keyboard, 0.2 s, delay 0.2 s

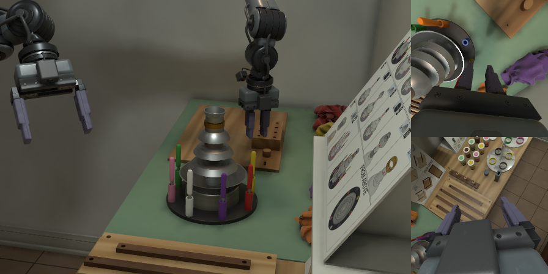R -248 364 870, 31 77 -56, -88 0 -48, 94. L 150 551 1337, 1 100 0, 95 -1 30, 29. Camera 1561, 1 39 92, 100 -2 0

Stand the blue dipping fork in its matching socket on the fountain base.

L> d8 r2 w56 e2
